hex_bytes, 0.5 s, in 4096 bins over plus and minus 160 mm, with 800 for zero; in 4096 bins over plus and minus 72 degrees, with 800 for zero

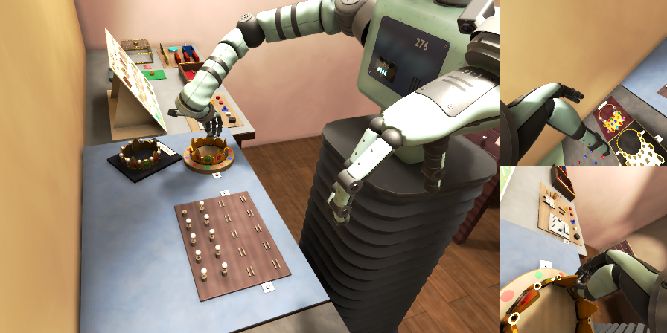R -81 592 933, 12 99 4, 40 -9 91, 10, tips 12 28 104, 20 51 105, 5 52 105. L 128 189 218, 0 100 0, 94 0 35, 81, tips 13 10 103, 18 -89 104, 3 -90 105. Base. Camera 651, 3 61 79, 100 -6 0

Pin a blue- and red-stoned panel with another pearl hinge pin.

800800800800800800AAE7FF7DA800800833800800826800800800800800800800000800800800800800800800800800800800800
